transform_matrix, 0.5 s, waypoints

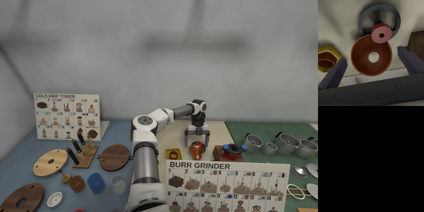R 759 -172 846, -39 -3 -92, 8 -100 0, 102. Base. Camera 257 6 1483, 80 5 -60, 6 -100 0
matrix: 0.915 0.084 -0.395 0.759 0.077 -0.996 -0.033 -0.172 -0.396 0.000 -0.918 0.846; gripper: 0.102
base: 0.000 0.000 0.000

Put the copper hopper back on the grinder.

matrix: 0.915 0.084 -0.394 0.754 0.077 -0.996 -0.034 -0.173 -0.395 0.001 -0.919 0.834; gripper: 0.062
